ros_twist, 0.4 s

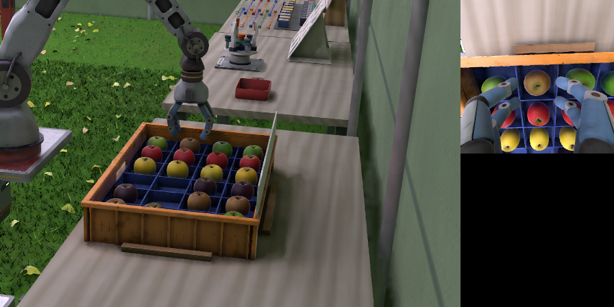R 750 163 106, 1 0 -100, 100 -1 1, 60, tips 19 -38 146, 18 38 146, -18 38 146, -18 -38 147. Base. Camera 1075 -1788 797, -10 93 -35, 99 13 6

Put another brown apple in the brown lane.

twist: {linear: {x: 0.001, y: 0.000, z: -0.072}, angular: {x: 0.00, y: 0.00, z: 0.00}}
gripper: {position: 0.044}
thumb: {thumb_x: 0.000, thumb_y: 0.015, thumb_z: 0.000}
index: {index_x: 0.000, index_y: -0.014, index_z: 0.000}
middle: {middle_x: 0.000, middle_y: -0.014, middle_z: 0.000}
ring: {ring_x: 0.000, ring_y: 0.014, ring_z: 0.000}
cmd_vel: {linear: {x: 0.000, y: 0.000}, angular: {z: 0.000}}
